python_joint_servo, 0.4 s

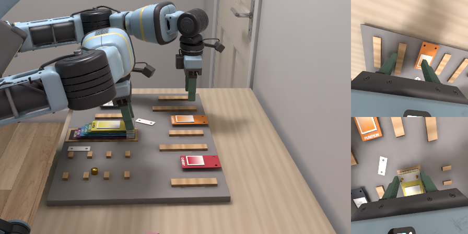R joints 139 3 -98 93 -88 83 -88, 492 58 864, 21 -2 -98, -4 -100 1, 55. L joints 129 19 -84 54 89 -99 33, 675 186 889, 1 0 -100, -3 -100 0, 65. Torso joints 286. Base. Camera 473 -1041 1410, 12 89 -44, 99 -12 3
right.servo_j([2.425, 0.059, -1.704, 1.629, -1.541, 1.457, -1.535])
right.gripper.move(0.055)
left.servo_j([2.254, 0.336, -1.458, 0.939, 1.545, -1.722, 0.572])
left.gripper.move(0.065)
torso.move(0.286)
base.move(0.000, 0.000, 0.000)

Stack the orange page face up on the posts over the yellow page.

right.servo_j([2.416, 0.059, -1.712, 1.632, -1.551, 1.449, -1.531])
right.gripper.move(0.065)
